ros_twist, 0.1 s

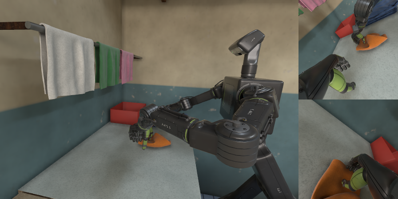R 552 -34 27, 0 0 -100, 99 -17 0, 34, tips 15 22 124, 21 71 125, 4 71 125, -12 72 122, -27 74 109. L 506 227 132, 5 -7 -100, -61 79 -9, 49, tips 14 -15 125, 21 -79 125, 4 -79 125, -13 -80 121, -28 -82 109. Base. Camera 325 858 487, 23 -95 -21, -97 -24 4

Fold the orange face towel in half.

right_twist: {linear: {x: 0.000, y: 0.000, z: -0.006}, angular: {x: 0.00, y: 0.00, z: 0.00}}
right_gripper: {position: 0.034}
right_thumb: {thumb_x: 0.000, thumb_y: 0.000, thumb_z: 0.000}
right_index: {index_x: 0.000, index_y: 0.000, index_z: 0.000}
right_middle: {middle_x: 0.000, middle_y: 0.000, middle_z: 0.000}
right_ring: {ring_x: 0.000, ring_y: 0.000, ring_z: 0.000}
right_little: {little_x: 0.000, little_y: 0.000, little_z: 0.000}
left_twist: {linear: {x: 0.000, y: 0.000, z: 0.000}, angular: {x: 0.00, y: 0.00, z: 0.00}}
left_gripper: {position: 0.049}
left_thumb: {thumb_x: 0.000, thumb_y: 0.000, thumb_z: 0.000}
left_index: {index_x: 0.000, index_y: 0.000, index_z: 0.000}
left_middle: {middle_x: 0.000, middle_y: 0.000, middle_z: 0.000}
left_ring: {ring_x: 0.000, ring_y: 0.000, ring_z: 0.000}
left_little: {little_x: 0.000, little_y: 0.000, little_z: 0.000}
cmd_vel: {linear: {x: 0.000, y: 0.000}, angular: {z: 0.00}}
